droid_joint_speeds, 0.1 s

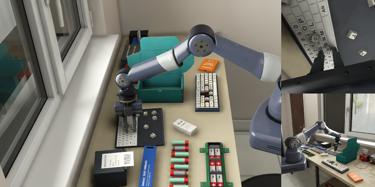R joints -22 70 43 13 70 76, 623 274 22, -11 19 -98, -86 -52 0, 23. Torso joints 452. Base. Camera -133 1373 1057, 45 -71 -54, -87 -48 -9

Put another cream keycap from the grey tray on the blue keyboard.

[0.00, 0.02, -0.03, -0.01, 0.03, 0.01, 0.89, 0.000, 0.000, 0.000, 0.00]
